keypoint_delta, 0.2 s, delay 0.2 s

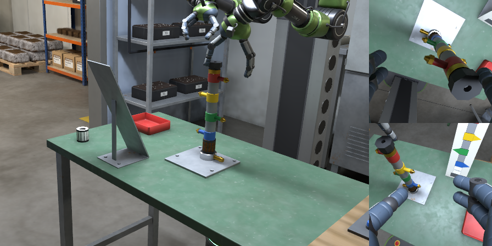R 53 178 1487, -24 64 -73, -95 0 32, 57, tips 0 -38 145, 12 37 146, -12 37 146. L 144 241 1259, -10 99 4, -91 -11 40, 114, tips 0 69 144, 12 -62 147, -12 -62 146. Base. Camera 563, 2 32 95, 100 -5 0

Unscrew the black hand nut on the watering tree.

R502500499503499498495499500t500500500i500500500m500500500 L539500497506500497493498503t500491502i500500500m500500501 B500500500
